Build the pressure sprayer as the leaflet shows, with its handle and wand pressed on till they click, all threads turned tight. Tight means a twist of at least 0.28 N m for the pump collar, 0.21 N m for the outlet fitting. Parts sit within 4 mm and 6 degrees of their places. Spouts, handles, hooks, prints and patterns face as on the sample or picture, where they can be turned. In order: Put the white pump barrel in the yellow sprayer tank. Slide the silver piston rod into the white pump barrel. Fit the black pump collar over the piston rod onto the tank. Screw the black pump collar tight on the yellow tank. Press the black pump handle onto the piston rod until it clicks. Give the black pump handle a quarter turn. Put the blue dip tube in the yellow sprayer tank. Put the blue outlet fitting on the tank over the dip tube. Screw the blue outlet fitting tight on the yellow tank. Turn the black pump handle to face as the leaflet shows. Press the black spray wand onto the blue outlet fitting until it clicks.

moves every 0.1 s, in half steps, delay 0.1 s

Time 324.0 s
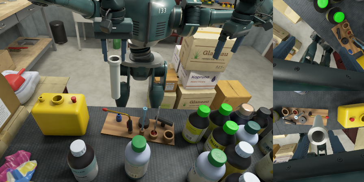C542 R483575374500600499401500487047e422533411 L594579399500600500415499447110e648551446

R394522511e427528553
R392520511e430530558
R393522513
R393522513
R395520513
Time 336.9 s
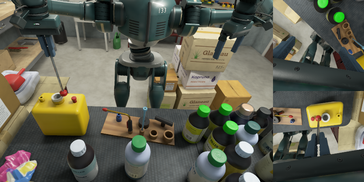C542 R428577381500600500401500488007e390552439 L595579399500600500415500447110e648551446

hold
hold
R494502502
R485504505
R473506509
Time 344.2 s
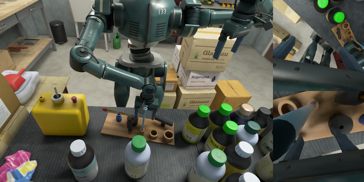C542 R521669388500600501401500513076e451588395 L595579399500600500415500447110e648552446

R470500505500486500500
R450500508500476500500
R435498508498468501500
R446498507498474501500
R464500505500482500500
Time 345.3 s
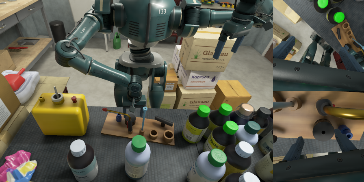C542 R506668390500600500401500488076e437584397 L595579399500600500415500447110e648552446

R484516503
R486526502
R492538502
R496542501
R500536500
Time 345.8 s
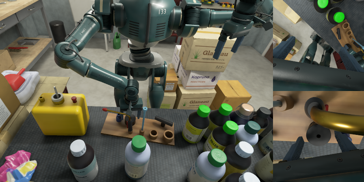C542 R502675391500600500401500487076e435587398 L595579399500600500415500447110e648552446

R500524500
R500512500
hold
hold
R500498500500500500460
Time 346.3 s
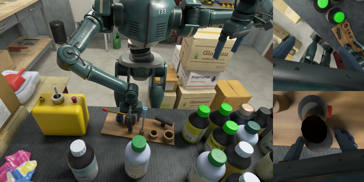C542 R502680391500600500401500487076e436590399 L595579399500600500415500447110e648552446

R500498500500500500460
R500500500500500500460
R500500500500500500460
R500500500500500500460
R500500500500500500490
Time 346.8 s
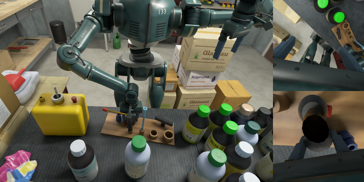C542 R502680391500600500401500487058e436590399 L595579399500600500415500447110e648552446

R500500500500500500490
R500500500500500500490
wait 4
R500488500
R500472500
R499448498
R497426499
R491408499
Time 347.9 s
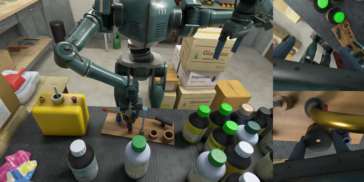C542 R502671391500600500401500487058e435586398 L595579399500600500415500447110e648552446

R485402499
R476400497
R467402494
R455408491
R446416490
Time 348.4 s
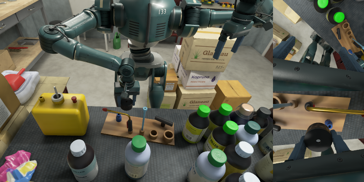C542 R496645390500600500401500487058e425571400 L595579399500600500415500447110e648552446

R433424488e441450540
R424432486e434456550
R415444485
R409456485
R405462484
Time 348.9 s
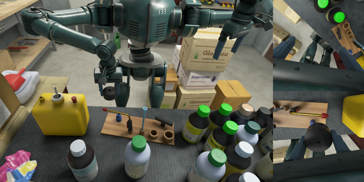C542 R475626386500600500401501487058e408560413 L595579399500600500415500447110e648552446

R403468485
R402470483
R402472483
R402470481
R404470482
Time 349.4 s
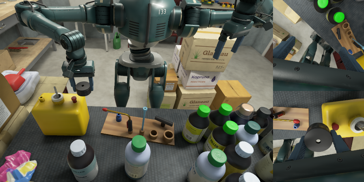C542 R448617382500600500401500487058e394560431 L595579399500600500415500447110e648552446

R411474484e482498542
R420476486e484498536
R444482490e491496524
R467490494e495500512
R484496497
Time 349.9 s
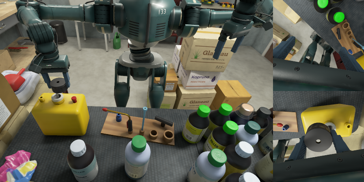C542 R428611378500600500401500487058e389560442 L594579399500600500415500447110e648552446

hold
hold
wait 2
R494504506
R483506514
R474512523
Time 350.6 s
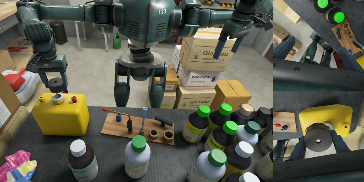C542 R426611378500600500401500487058e388561443 L595579399500600500415500447110e648552446

R469516529
R477522520
R490528507
R498530501
R500526500
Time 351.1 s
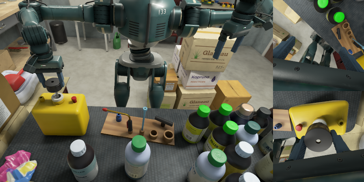C542 R420616384500600500401500487058e386563450 L595579399500600500415500447110e648552446

R500520500
R500516500
R500514500
R500514500
hold
